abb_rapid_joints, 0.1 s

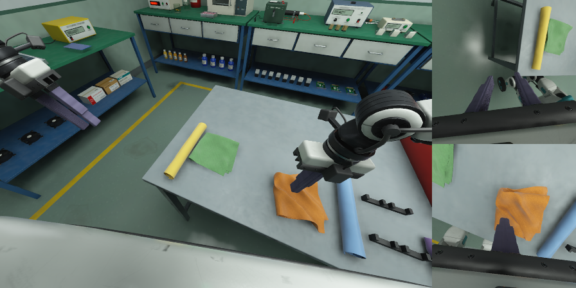R joints 114 55 -119 129 -80 71 69, 333 -195 892, -5 9 -99, 0 -100 -9, 0. L joints 97 81 -85 86 -68 99 8, 410 446 985, 0 -37 -93, 0 -93 37, 51. Torso joints 332. Base. Head 8 52. Camera 144 11 1294, 61 9 -79, 14 -99 0
T_ROB_R: MoveAbsJ [114.3,54.8,-119.0,129.4,-79.9,70.9,68.9], vmax, fine, tool0;
T_ROB_R: g_MoveTo 0.0;
T_ROB_L: MoveAbsJ [96.8,81.3,-85.4,85.7,-67.7,99.0,8.4], vmax, fine, tool0;
T_ROB_L: g_MoveTo 51.0;
Set_torso [332.1];
Set_base [0.0,0.0,0.0];
Set_head [8.1,51.9];

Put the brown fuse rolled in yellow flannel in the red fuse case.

T_ROB_R: MoveAbsJ [114.2,55.0,-119.0,129.4,-80.0,70.8,68.7], vmax, fine, tool0;
T_ROB_R: g_MoveTo 0.1;
T_ROB_L: MoveAbsJ [96.8,81.2,-85.4,85.7,-67.7,99.1,8.5], vmax, fine, tool0;
Set_base [-3.0,0.0,3.0];
